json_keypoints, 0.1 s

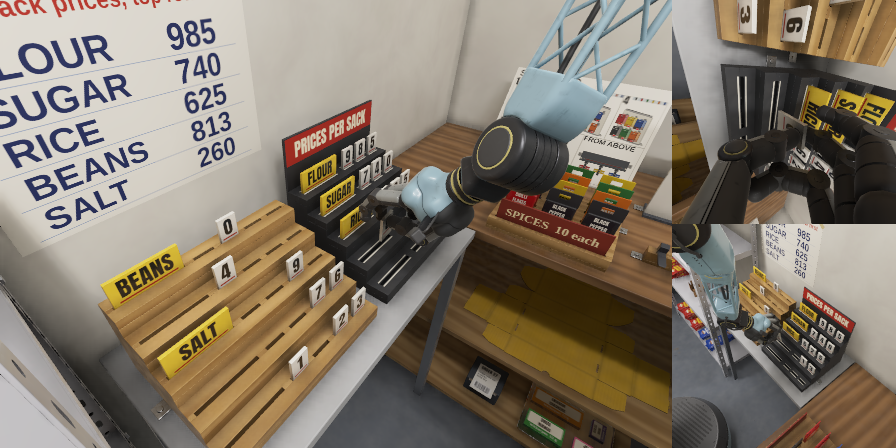R 550 -351 948, 56 -31 -77, 77 -13 62, 0, tips 0 8 164, 30 51 178, 0 29 180, -30 -25 119. Camera 456 196 1364, 29 -74 -61, -93 -37 1
{"arm": {"points": [482.3, -313.9, 1040.6, 542.0, -349.5, 942.2, 557.5, -352.1, 954.6], "thumb": [0.0, 8.4, 164.5], "index": [30.3, 50.7, 178.0], "middle": [0.0, 29.4, 179.6], "ring": [-30.3, -25.3, 119.2]}}

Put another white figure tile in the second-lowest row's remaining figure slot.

{"arm": {"points": [467.2, -365.3, 1035.5, 525.4, -403.0, 937.0, 541.4, -405.4, 949.5], "thumb": [0.0, 8.2, 164.3], "index": [30.3, 50.9, 177.8], "middle": [0.0, 26.1, 178.4], "ring": [-30.3, -25.2, 119.1]}}
